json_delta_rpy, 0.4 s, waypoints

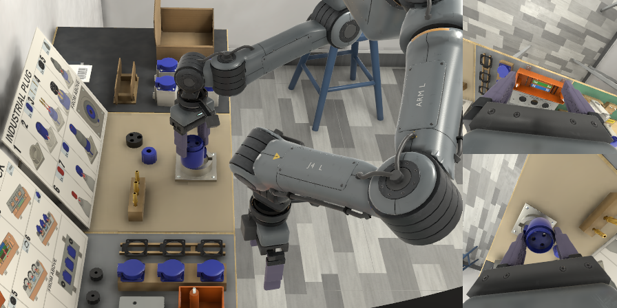R 340 -182 95, 0 0 -100, 86 52 0, 57. L 290 290 213, 0 0 -100, 0 100 0, 94. Base. Camera 573 1152 1271, -18 -73 -66, -98 21 3

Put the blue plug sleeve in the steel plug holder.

{"right": {"position": {"x": -11.2, "y": -19.8, "z": -5.2}, "rotation": {"roll": -0.1, "pitch": 0.2, "yaw": -21.4}, "grip": 0.50}, "left": {"position": {"x": 0.1, "y": -0.1, "z": 0.0}}, "base": {"forward": -0.1, "left": -0.2, "turn_left": 0.0}}
